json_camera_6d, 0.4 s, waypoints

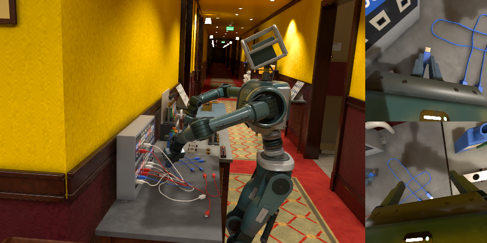R 0 71 2070, -37 90 22, 9 -20 98, 110. L -75 234 1851, -30 69 66, 89 -6 46, 15. Base. Camera 645, 4 -98 -20
{"right": {"position": [0.000, 0.071, 2.070], "rotation": [-0.925, -0.380, 0.001, 0.085, -0.204, 0.975], "gripper": 0.110}, "left": {"position": [-0.075, 0.234, 1.851], "rotation": [-0.353, -0.721, 0.596, 0.888, -0.058, 0.457], "gripper": 0.015}, "base": [0.000, 0.000, 0.000]}

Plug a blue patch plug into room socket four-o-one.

{"right": {"position": [0.000, 0.071, 2.070], "rotation": [-0.925, -0.380, 0.001, 0.085, -0.205, 0.975], "gripper": 0.110}, "left": {"position": [-0.046, 0.143, 1.803], "rotation": [-0.399, -0.719, 0.569, 0.856, -0.069, 0.513], "gripper": 0.000}, "base": [0.000, 0.000, 0.000]}
